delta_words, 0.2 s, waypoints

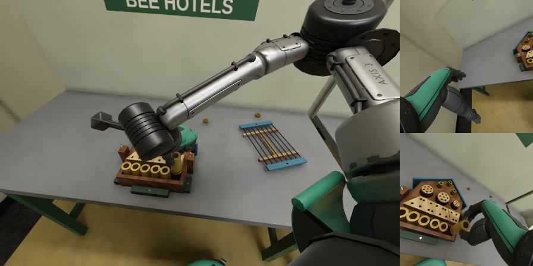R -52 348 268, 0 100 1, 28 -1 96, 23, tips 15 29 124, 24 66 125, 6 67 125, -10 43 56, -22 42 51. L -466 114 83, 0 100 0, 32 0 -95, 96, tips 15 12 123, 21 -106 124, 4 -106 125, -13 -107 122, -28 -104 102. Base. Head -28 39. Camera 510, 3 69 72, 100 -5 0

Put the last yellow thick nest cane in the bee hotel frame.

R left 1 down 12 tipaway 0 close 15t501511497i499494498m500494498r500500500l500500500 B500500500 E500500
